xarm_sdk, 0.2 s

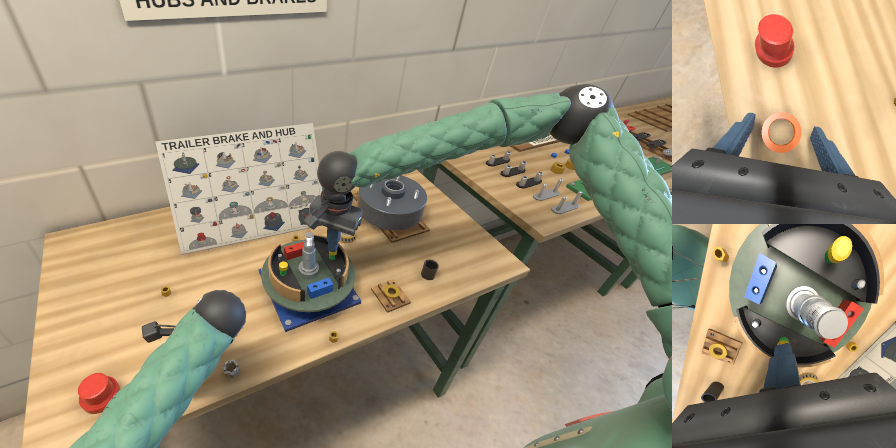R 681 177 126, 1 0 -100, 73 69 0, 0. L 545 564 42, 20 49 -85, 92 -39 0, 78. Base. Camera 98 456 757, 68 -33 -66, -39 -92 6
right.set_servo_cartesian([681.2, 177.3, 126.4, 179.8, 0.2, 133.5])
right.set_gripper_position(0)
left.set_servo_cartesian([544.5, 564.5, 41.9, -179.9, -31.8, 67.3])
left.set_gripper_position(600)
base.move(0.0, 0.0, 0.0)

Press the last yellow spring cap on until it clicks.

right.set_servo_cartesian([684.8, 175.8, 131.0, 180.0, -0.3, 134.5])
right.set_gripper_position(309)
left.set_servo_cartesian([546.3, 562.9, 25.1, -179.8, -31.8, 67.3])
